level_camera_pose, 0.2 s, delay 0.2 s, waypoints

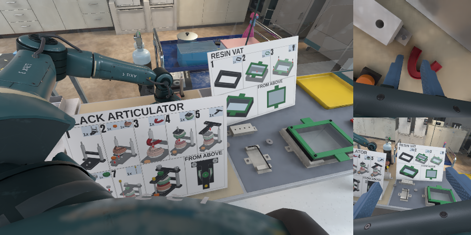R 376 143 -15, -24 18 95, 89 -35 29, 110. L -30 528 436, 9 99 -14, -84 0 -55, 30. Base. Head 33 47. Camera 1408, 0 74 68, 100 0 0
R594536246476518595589465529110 L493632359509599486416500445030 B500500500 E500500

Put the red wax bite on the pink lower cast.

L493635359509599486416500446030 E499500
